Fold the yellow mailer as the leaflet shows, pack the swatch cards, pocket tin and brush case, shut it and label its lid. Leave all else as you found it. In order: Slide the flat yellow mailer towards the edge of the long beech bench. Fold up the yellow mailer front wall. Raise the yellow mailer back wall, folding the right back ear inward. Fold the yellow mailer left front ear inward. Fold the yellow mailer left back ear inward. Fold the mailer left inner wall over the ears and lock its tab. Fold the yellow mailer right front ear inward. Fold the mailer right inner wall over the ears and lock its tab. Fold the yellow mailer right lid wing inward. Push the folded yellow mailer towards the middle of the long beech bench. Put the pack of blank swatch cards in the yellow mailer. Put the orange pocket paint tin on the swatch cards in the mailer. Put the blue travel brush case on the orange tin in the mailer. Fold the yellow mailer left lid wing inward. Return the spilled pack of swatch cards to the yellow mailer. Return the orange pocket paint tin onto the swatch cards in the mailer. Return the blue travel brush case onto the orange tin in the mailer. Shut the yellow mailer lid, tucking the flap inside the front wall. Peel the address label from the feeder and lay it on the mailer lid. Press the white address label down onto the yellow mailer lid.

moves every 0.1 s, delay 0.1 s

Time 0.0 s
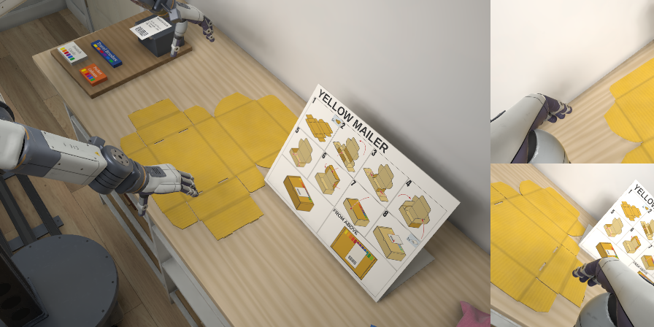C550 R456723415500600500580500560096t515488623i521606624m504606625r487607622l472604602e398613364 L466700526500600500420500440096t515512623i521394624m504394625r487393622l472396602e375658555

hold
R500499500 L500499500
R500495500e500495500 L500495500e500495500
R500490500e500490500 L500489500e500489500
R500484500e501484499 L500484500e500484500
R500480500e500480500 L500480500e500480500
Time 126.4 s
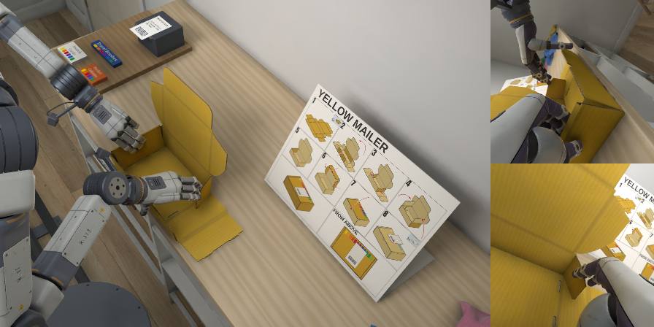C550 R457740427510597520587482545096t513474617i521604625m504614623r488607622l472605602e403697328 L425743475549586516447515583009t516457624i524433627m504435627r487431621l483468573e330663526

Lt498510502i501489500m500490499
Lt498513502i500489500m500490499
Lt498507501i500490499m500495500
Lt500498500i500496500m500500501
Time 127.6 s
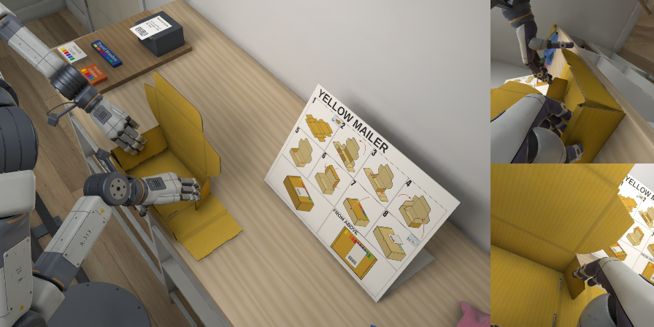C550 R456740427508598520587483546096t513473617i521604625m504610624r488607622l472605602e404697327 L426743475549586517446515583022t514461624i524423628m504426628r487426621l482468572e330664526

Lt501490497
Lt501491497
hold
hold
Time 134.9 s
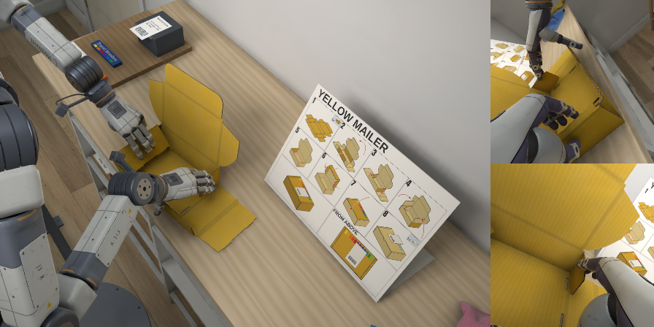C550 R463742432503598519578486561096t512474617i523621617m503625621r486622616l468612597e417698328 L426743474518598507428508568032t514455621i528409628m504408625r487407622l482468569e342660530

L500513501t499508504
Rm502500500 L500511501t500510505
Lt499510504
Rm501500500 Lt500505501
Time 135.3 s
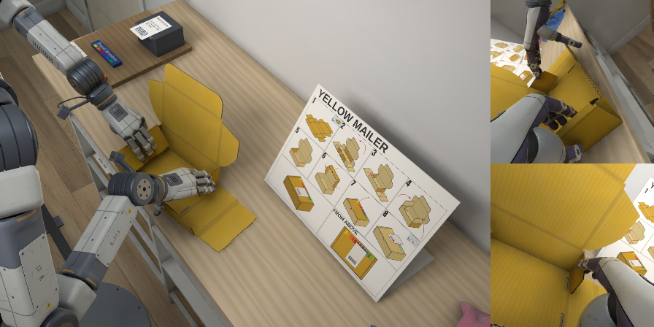C550 R463742432503598520578486561096t512474617i523621617m505625621r486622616l468612597e417698328 L427746473518598506428509568040t513463625i527408628m504408625r487407622l482468569e343661529

Rm499500500 Lt500498499
Lt500495498
hold
Lt501495498
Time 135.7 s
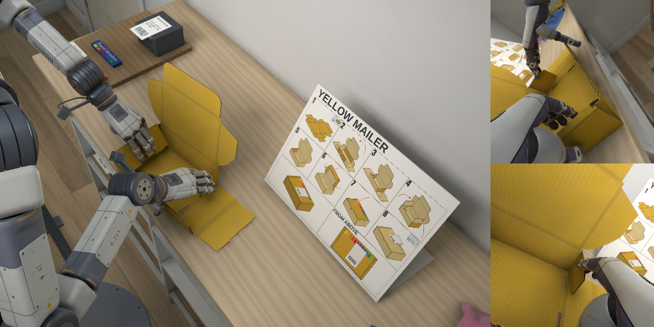C550 R462742432503598520578486561096t512474617i523621617m504625621r486622616l468612597e417698328 L426746474518598506428509568040t513463625i527409628m504408625r487407622l482468569e343661529

L500500500500500500500t501492497
Lt502489496
Lt502487495
Lt502486495
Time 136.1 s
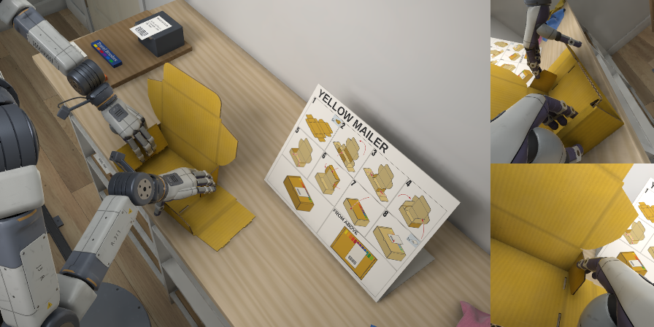C550 R463742432503598519578486561096t512474617i523621617m504625621r486622616l468612597e417698328 L426746474518598506427509568038t514462624i527409628m504408625r487407622l482468569e342661529

Lt502484494
hold
hold
L500502501502500501500
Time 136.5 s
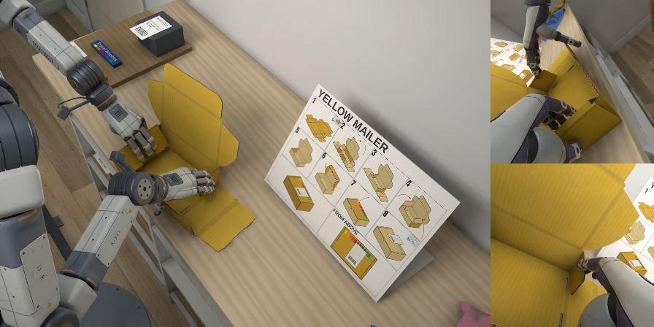C550 R463742432503598519578486561096t512474617i523621617m504625621r486622616l468612597e417698328 L426746474518598506427509568036t515458623i528406627m504408625r487407622l482468569e342661529

Rm501499500 L500504502503500501500
hold
R500500500
Rm501500500 Lt498506502
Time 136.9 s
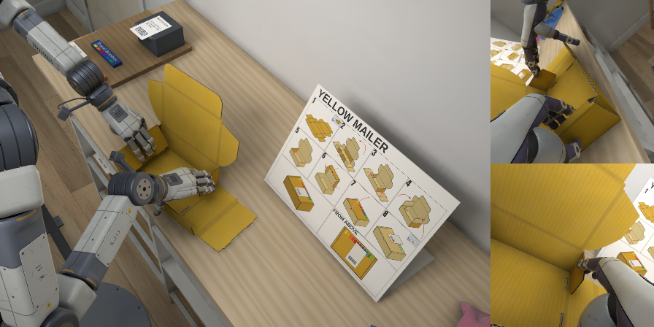C550 R462742432503598520578486561096t512474617i523621617m504625621r486622616l468612597e417698328 L426746474518598508427508568035t515456623i528406627m504408625r487407622l482468569e342661529

Rm501501500 Lt497508502
Rm500501500 Lt497508502
L500504502t499503501
Lt500498500
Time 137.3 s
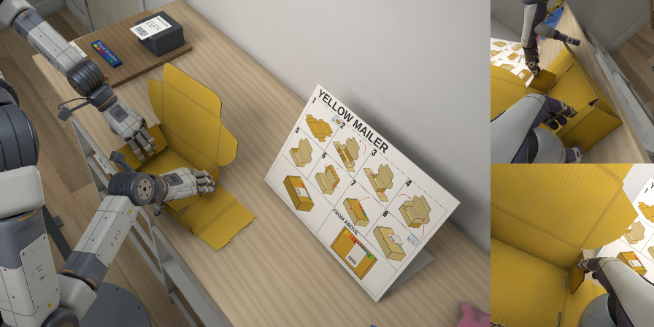C550 R463742432503598520578486561096t512474617i523621617m505626621r486622616l468612597e417698328 L427746474518598508428508568041t512464625i527409628m504408625r487407622l482468569e342661529

hold
R500496500 L499502502t501496499
R500489498 L499501501t502494498
R499483497 L499500501t502490496
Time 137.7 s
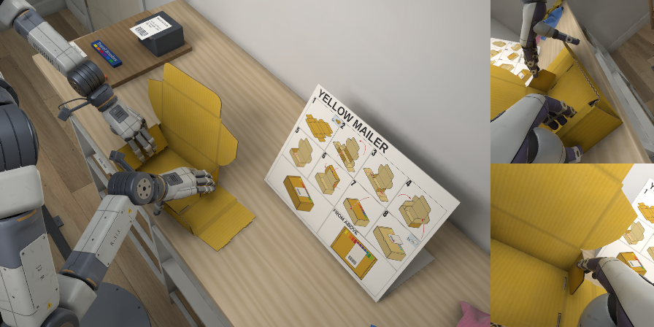C550 R462741432503598520578486561096t512474617i523621617m504626621r486622616l468612597e417698328 L427746474518598508427508568039t512463625i527410628m504408625r487407622l482468569e343662529

R499481498 L499499500t503490496
R506483503496499505500 L500498500500500500500t503488496
R515485511491496512500 Lt503487495
R516488513490495513500 Lt503485494
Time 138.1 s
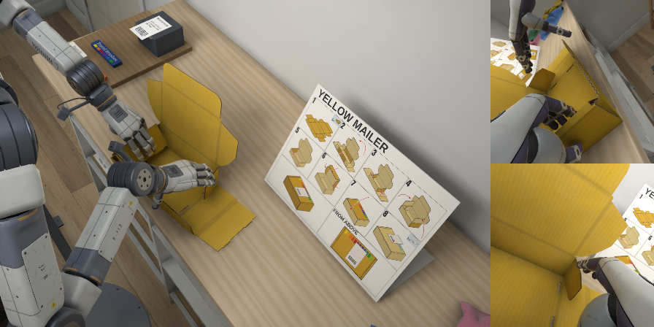C550 R463734432498599516578491562096t512474617i523621617m504626621r486622616l468612597e420698328 L426746474518598508427508568037t514460623i528408628m504408625r487407622l482468569e342662529

R509494508
R502499502
R499500499500500500500
hold
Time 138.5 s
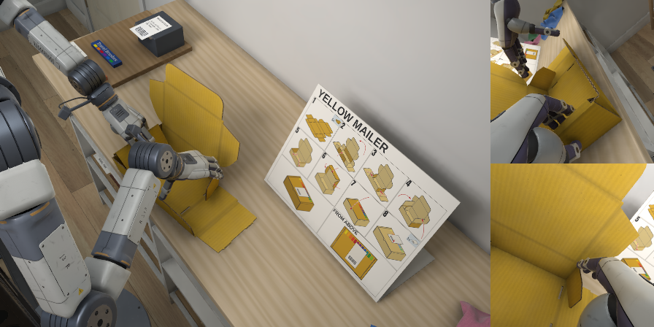C550 R467732435488599509576503565096t512474617i523621617m504626621r486622616l468612597e431700336 L427746474518598507427508568035t514457622i528406627m504408625r487407622l482468569e342661529

hold
hold
hold
L500501500
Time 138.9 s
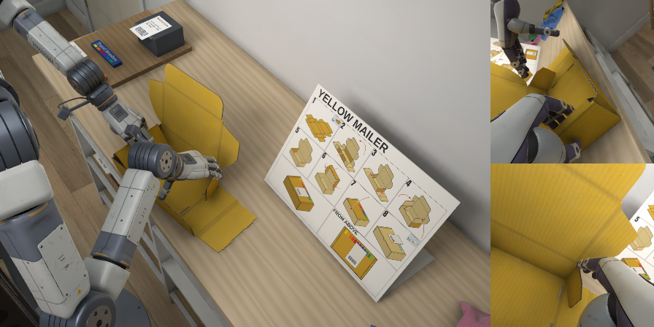C550 R467732435488599509576503565096t512474617i523621617m504626621r486622616l468612597e431700336 L427746474518598507427508568035t515457622i528406627m504408625r487407622l482468569e342661529

R500501500
R500501500
hold
hold
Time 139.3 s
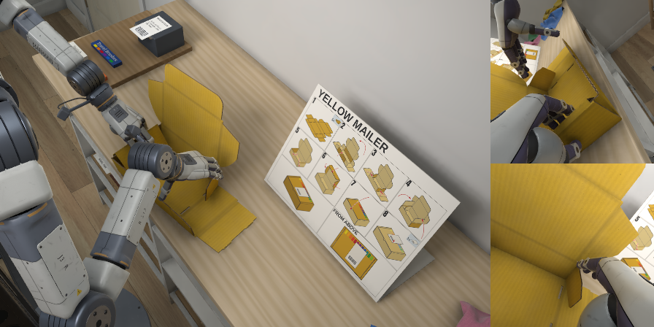C550 R467732435489599509576503565096t512474617i523621617m504626621r486622616l468612597e431700336 L427746474518598508427508568035t515457622i528406627m504408625r487407622l482468569e342661529

Ri499492505m500490503r501491504l502496503
Ri499489506m500485505r502485506l504492505
Ri499490505m500486504r502486505
Ri499491504m500490502r501491503
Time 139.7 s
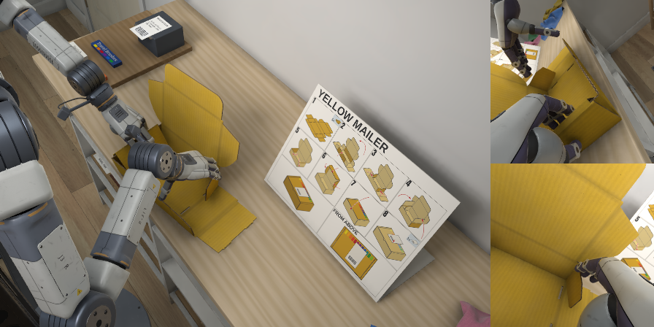C550 R467732435489599509576503565096t512474617i522613621m504614625r487611620l471606601e431700336 L427746474518598507427508568035t515456622i528406627m504408625r487407622l482468569e342661529

Ri499493503m500493500r500497501l500499501
Rl500499501
Rl500500501
hold
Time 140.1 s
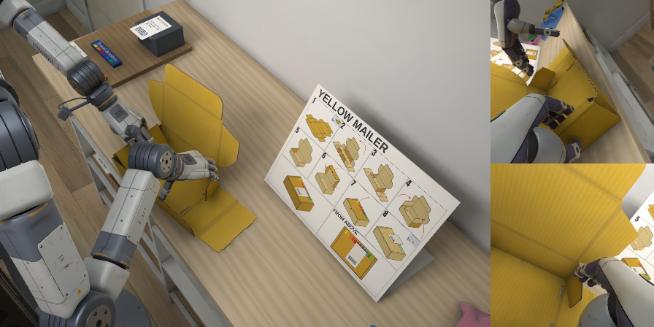C550 R467732435488599509576503565096t512474617i521605624m504606625r487606622l472604603e431700336 L427746474518598507427508568035t515456622i528406627m504408625r487407622l482468569e342661529

hold
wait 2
R500499499
hold
hold
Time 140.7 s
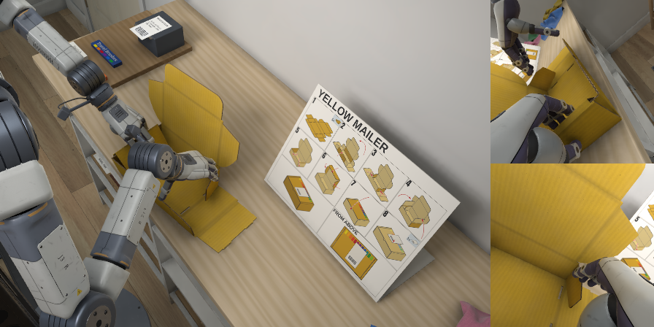C550 R467732434489599509576503565096t512473617i521605625m504605625r487606622l472602603e431700336 L427746474518598507427508568035t515456622i528406627m504408625r487407622l482468569e342661529

hold
Lt499507503i500497500
Li500498500
Lt498508503i500498500
Lt499504501i500498500
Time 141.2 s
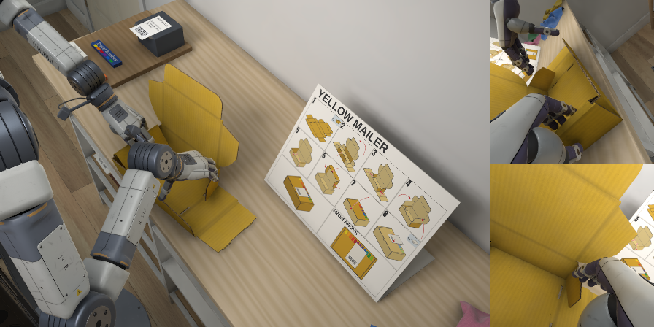C550 R467732434488599509576503565096t512473617i521605625m504605625r487606622l472602603e431700335 L427746474518598508427508568042t514462625i528403627m504408625r487407622l482468569e342661529

Lt500499500i501498500m501501500
Lt501497499
Li500501500m501502499
Lt500498499
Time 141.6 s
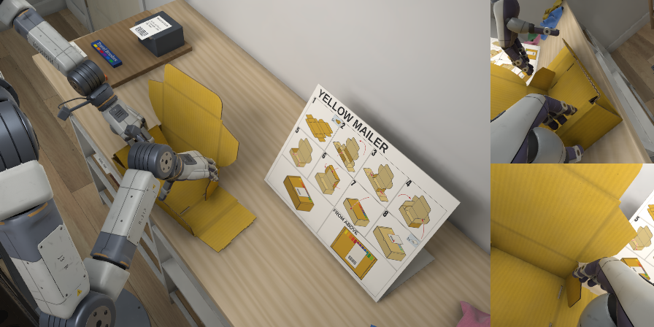C550 R467732434488599509576503565096t512473616i521605625m504605625r487606622l472602603e431700335 L427746474518598508427508568042t514462625i529403627m504408625r487407622l482468569e342661529

hold
Li501493498m499500501
L500500501t500498500m499499501
Lt501495498i501492498
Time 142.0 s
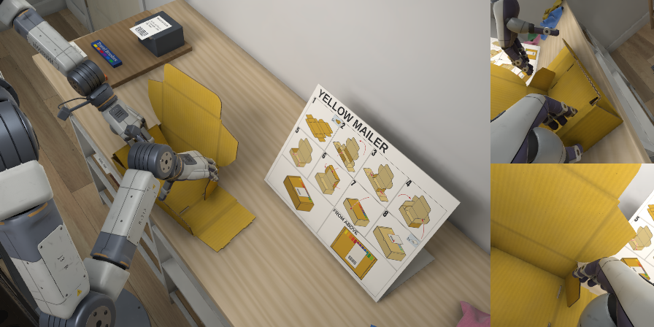C550 R467732434489599509576503565096t512473616i521605625m504605625r487606622l472602603e431700335 L427746474518598508427508568041t513461624i528403627m504409625r487407622l482468569e342661529

Lt501494498i501497499m500499500
Lt501495497i500502500
Lt501495497m500501500
L500500499i499503501m500503500
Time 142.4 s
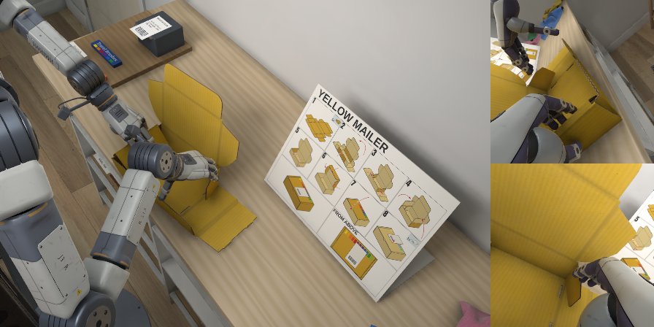C550 R467732434489599509576503565096t512473616i521605625m504605625r487606622l472602603e431700335 L427746474518598508427508568040t514458623i529401626m504406625r487407622l482468569e342661529

Lt501495497i499504501m500504500
Lt501495497i499507502m500506500
Lt501495498i499508502m499507500
hold
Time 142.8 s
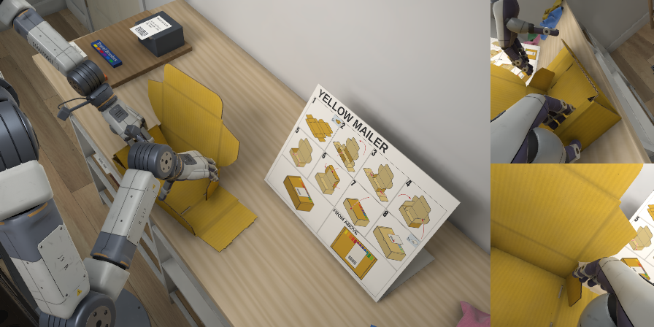C550 R467732434489599509576503565096t512473616i521605625m504605625r487606622l472602603e431700335 L427746474518598508427508568036t515457621i528404627m504408625r487407622l482468569e342661529

hold
hold
R504503502498499502500
R509506503497499503500
